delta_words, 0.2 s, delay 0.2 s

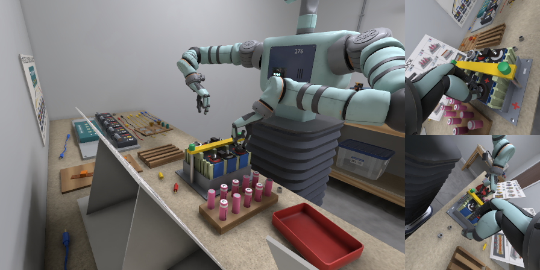R 4 191 818, 0 100 0, 57 0 -82, 14, tips 12 21 104, 13 58 105, 5 37 63. L 131 251 613, 0 100 0, 100 0 8, 3, tips 12 -29 104, 13 -52 105, 5 -37 54. Base. Camera 378, 1 34 94, 100 -2 0

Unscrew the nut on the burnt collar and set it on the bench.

R near 1 tipaway 0 open 1t500500500i500500500m500499500 L down 1 near 1 cw 47 open 4t500502500i500497500m500500500 B500500500
